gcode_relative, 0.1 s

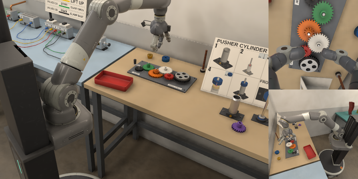R 727 142 169, 1 0 -100, 88 47 1, 30, tips 0 -28 158, 30 122 160, 0 26 160, -30 123 158. Base. Camera -278 -891 863, 52 64 -56, 78 -62 2

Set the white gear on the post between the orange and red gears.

G91 G1 X-3.0 Y2.3 Z4.3 A0.0 B0.0 C0.0 S30.3
